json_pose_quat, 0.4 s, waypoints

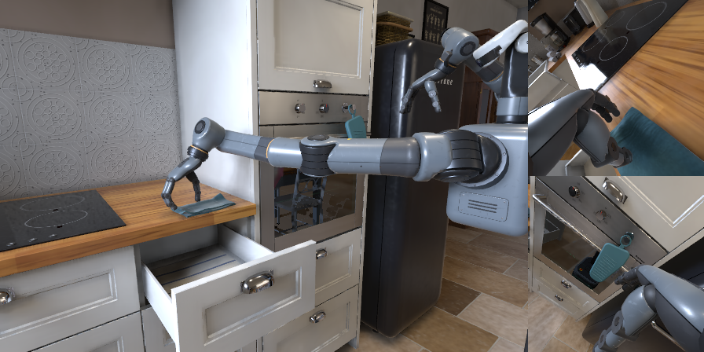R 344 -130 1216, 0 0 -100, 100 0 0, 96, tips 17 -13 122, 29 106 123, 6 107 125, -18 107 121. L 671 607 951, -2 -12 -99, -17 -98 12, 60, tips 16 -8 124, 27 -85 124, 6 -85 125, -16 -85 121. Camera -194 946 1201, 79 -58 -19, -60 -80 -1
{"right": {"position": [0.344, -0.130, 1.216], "rotation": [0.000, -0.707, -0.707, 0.000], "gripper": 0.096, "thumb": [0.017, -0.013, 0.122], "index": [0.029, 0.106, 0.123], "middle": [0.006, 0.107, 0.125], "ring": [-0.018, 0.107, 0.121]}, "left": {"position": [0.671, 0.607, 0.951], "rotation": [0.062, 0.994, -0.088, -0.002], "gripper": 0.060, "thumb": [0.016, -0.008, 0.124], "index": [0.027, -0.085, 0.124], "middle": [0.006, -0.085, 0.125], "ring": [-0.016, -0.085, 0.121]}}

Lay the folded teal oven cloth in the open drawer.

{"right": {"position": [0.343, -0.130, 1.216]}, "left": {"position": [0.671, 0.608, 0.952], "rotation": [0.066, 0.995, -0.076, 0.004], "gripper": 0.059, "thumb": [0.016, -0.011, 0.124], "index": [0.027, -0.082, 0.124], "middle": [0.006, -0.083, 0.125], "ring": [-0.016, -0.083, 0.121]}}
